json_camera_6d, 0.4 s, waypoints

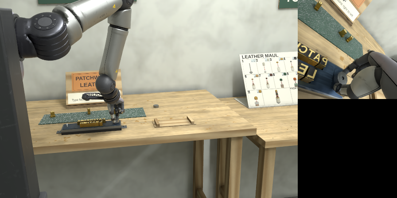R -132 79 1177, 5 94 34, 23 -34 91, 13, tips 12 20 104, 13 56 106, 5 36 62, -9 34 55. Base. Camera 435, -3 -96 -28
{"arm": {"position": [-0.132, 0.079, 1.177], "rotation": [-0.972, -0.034, 0.233, 0.230, -0.343, 0.911], "gripper": 0.013, "thumb": [0.012, 0.020, 0.104], "index": [0.013, 0.056, 0.106], "middle": [0.005, 0.036, 0.062], "ring": [-0.009, 0.034, 0.055]}, "base": [0.000, 0.000, 0.000]}

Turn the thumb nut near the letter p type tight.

{"arm": {"position": [-0.132, 0.079, 1.177], "rotation": [-0.545, -0.219, 0.809, 0.834, -0.241, 0.496], "gripper": 0.000, "thumb": [0.014, 0.038, 0.100], "index": [0.015, 0.042, 0.101], "middle": [0.005, 0.036, 0.059], "ring": [-0.009, 0.034, 0.053]}, "base": [0.000, 0.000, 0.000]}
